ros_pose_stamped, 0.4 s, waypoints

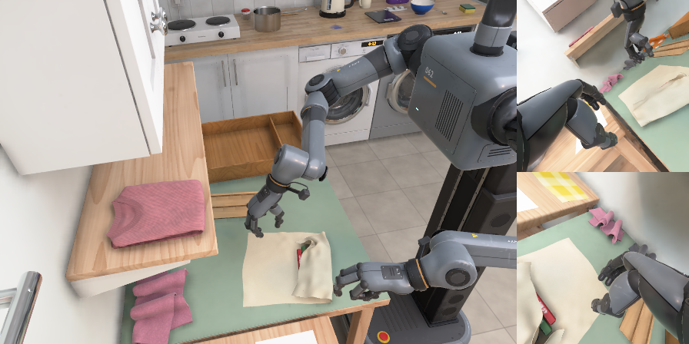R 578 46 923, -17 -2 -99, 97 15 -17, 38, tips 17 20 123, 26 74 125, 6 74 125, -13 41 66. L 422 294 942, 40 -10 -91, -89 21 -41, 60, tips 17 -8 123, 27 -84 125, 6 -84 125, -13 -41 67. Base. Camera 681 720 1699, -9 -76 -64, -99 16 -5
right_pose: {position: {x: 0.5783, y: 0.0463, z: 0.9227}, orientation: {x: -0.649, y: -0.756, z: 0.065, w: 0.057}}
right_gripper: {position: 0.0376}
right_thumb: {thumb_x: 0.0166, thumb_y: 0.0198, thumb_z: 0.1234}
right_index: {index_x: 0.0260, index_y: 0.0740, index_z: 0.1246}
right_middle: {middle_x: 0.0056, middle_y: 0.0739, middle_z: 0.1246}
right_ring: {ring_x: -0.0132, ring_y: 0.0407, ring_z: 0.0664}
left_pose: {position: {x: 0.4215, y: 0.2938, z: 0.9418}, orientation: {x: -0.607, y: 0.766, z: -0.167, w: 0.129}}
left_gripper: {position: 0.0596}
left_thumb: {thumb_x: 0.0170, thumb_y: -0.0084, thumb_z: 0.1235}
left_index: {index_x: 0.0270, index_y: -0.0844, index_z: 0.1246}
left_middle: {middle_x: 0.0056, middle_y: -0.0845, middle_z: 0.1245}
left_ring: {ring_x: -0.0131, ring_y: -0.0407, ring_z: 0.0669}
base: {forward: 0.0000, left: 0.0000, turn_left: 0.000}

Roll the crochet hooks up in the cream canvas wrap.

right_pose: {position: {x: 0.5553, y: 0.0520, z: 0.9206}, orientation: {x: -0.648, y: -0.757, z: 0.066, w: 0.057}}
right_gripper: {position: 0.0379}
right_thumb: {thumb_x: 0.0167, thumb_y: 0.0188, thumb_z: 0.1234}
right_index: {index_x: 0.0259, index_y: 0.0741, index_z: 0.1246}
right_middle: {middle_x: 0.0056, middle_y: 0.0733, middle_z: 0.1245}
right_ring: {ring_x: -0.0132, ring_y: 0.0407, ring_z: 0.0666}
left_pose: {position: {x: 0.4214, y: 0.2939, z: 0.9419}, orientation: {x: -0.607, y: 0.766, z: -0.167, w: 0.129}}
left_gripper: {position: 0.0595}
left_thumb: {thumb_x: 0.0171, thumb_y: -0.0084, thumb_z: 0.1234}
left_index: {index_x: 0.0268, index_y: -0.0839, index_z: 0.1245}
left_middle: {middle_x: 0.0056, middle_y: -0.0846, middle_z: 0.1245}
left_ring: {ring_x: -0.0134, ring_y: -0.0407, ring_z: 0.0670}
